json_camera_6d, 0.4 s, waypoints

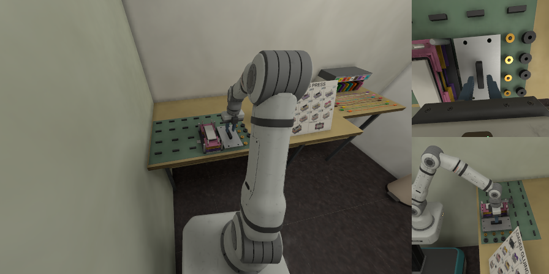R 140 -43 794, 0 70 72, 98 -14 14, 27. Camera 1456, 0 -70 -72
{"arm": {"position": [0.140, -0.043, 0.794], "rotation": [-0.202, -0.701, 0.684, 0.979, -0.144, 0.142], "gripper": 0.027}}

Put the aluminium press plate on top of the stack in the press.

{"arm": {"position": [0.140, -0.021, 0.817], "rotation": [-0.202, -0.701, 0.684, 0.979, -0.143, 0.143], "gripper": 0.027}}
